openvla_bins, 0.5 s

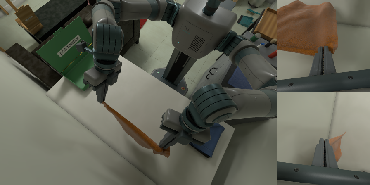R -151 25 535, -27 63 72, 51 -54 67, 3. L 91 187 484, -28 63 72, 92 40 1, 3. Base. Camera 1112, 3 -34 -94

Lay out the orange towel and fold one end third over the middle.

128 128 128 127 127 127 2 128 128 128 128 128 128 0 128 128 128
